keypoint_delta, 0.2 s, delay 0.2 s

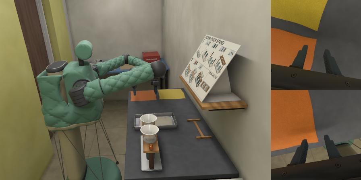R -47 725 1709, 0 100 -4, 2 -4 -100, 41. L 153 727 1714, 0 100 -4, 2 -4 -100, 40. Base. Camera 1626, -2 38 93, 100 6 0

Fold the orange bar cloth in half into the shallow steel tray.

R487517578498499513498503504 L488516578500503505498498514 B500500500
